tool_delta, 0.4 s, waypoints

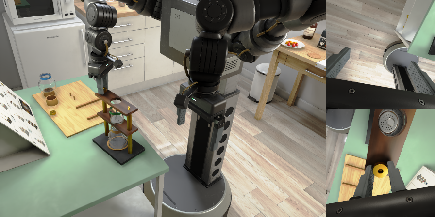R -211 567 941, 0 100 0, -30 0 -95, 27. L 104 440 537, 0 100 0, -61 0 79, 110. Base. Camera 820, 3 57 82, 100 -5 0

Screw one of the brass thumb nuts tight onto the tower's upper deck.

R500500501500500602473 L500500500 B500500500
